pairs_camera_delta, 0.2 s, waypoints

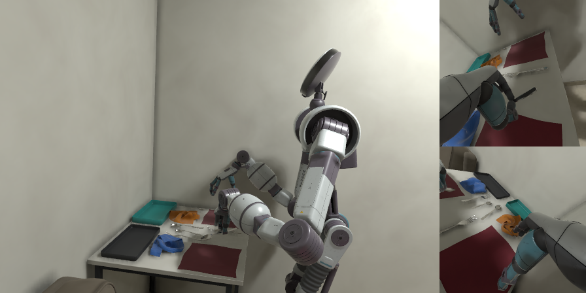R 26 287 1848, -6 99 14, -97 -3 -23, 119, tips 21 -14 152, 30 130 154, 6 130 155. L 11 431 1493, -5 99 15, 36 16 -92, 0, tips 24 -46 133, 27 -68 136, 9 -55 83. Base. Camera 704, 6 -99 -14

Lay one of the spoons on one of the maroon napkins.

R: rotation rx=+0.1 ry=+0.3 rz=+0.1 | L: position x=-15 y=+3 z=-27 rotation rx=+0.7 ry=-11.5 rz=-1.3 thumb thumb_x=+1 thumb_y=-2 thumb_z=-2 index index_x=+0 index_y=+2 index_z=-2 middle middle_x=+0 middle_y=+0 middle_z=+0 | base forward=+0 left=+0 turn_left=+0.0
